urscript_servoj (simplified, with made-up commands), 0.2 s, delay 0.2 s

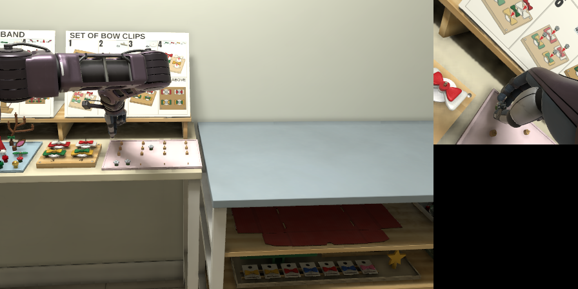R joints 87 42 -112 101 47 -37 58, 543 -91 58, 4 4 -100, 89 46 5, 12, tips 13 27 105, 20 52 105, 5 52 106, -8 35 52, -18 33 48. Torso joints 611. Base. Camera -618 -817 578, 88 28 -38, 31 -95 3
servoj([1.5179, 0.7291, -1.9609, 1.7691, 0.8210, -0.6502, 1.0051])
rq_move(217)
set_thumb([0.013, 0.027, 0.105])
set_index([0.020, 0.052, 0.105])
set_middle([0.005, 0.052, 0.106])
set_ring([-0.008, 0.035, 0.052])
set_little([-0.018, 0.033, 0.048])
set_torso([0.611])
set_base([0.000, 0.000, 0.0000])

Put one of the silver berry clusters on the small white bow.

servoj([1.3800, 0.6023, -1.8054, 2.0109, 0.5093, -1.0435, 1.4192])
rq_move(255)
set_thumb([0.013, 0.032, 0.103])
set_index([0.019, 0.051, 0.105])
set_middle([0.005, 0.049, 0.105])
set_base([0.000, 0.000, -0.0001])
